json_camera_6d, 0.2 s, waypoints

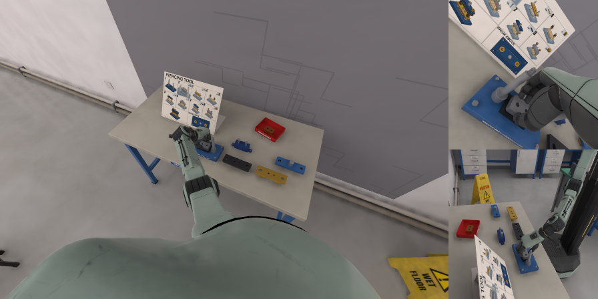R -123 -36 1079, 16 57 81, 41 -78 47, 34, tips 19 30 148, 31 82 150, 8 82 150, -13 52 67. Base. Camera 1713, 0 -59 -81
{"arm": {"position": [-0.123, -0.036, 1.079], "rotation": [-0.895, -0.257, 0.364, 0.415, -0.781, 0.467], "gripper": 0.034, "thumb": [0.019, 0.030, 0.148], "index": [0.031, 0.082, 0.150], "middle": [0.008, 0.082, 0.150], "ring": [-0.013, 0.052, 0.067]}, "base": [0.000, 0.000, 0.000]}

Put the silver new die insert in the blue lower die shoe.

{"arm": {"position": [-0.125, -0.035, 1.078], "rotation": [-0.895, -0.258, 0.365, 0.415, -0.781, 0.467], "gripper": 0.019, "thumb": [0.022, 0.059, 0.139], "index": [0.028, 0.067, 0.146], "middle": [0.007, 0.068, 0.144], "ring": [-0.013, 0.052, 0.067]}, "base": [0.000, 0.000, 0.000]}
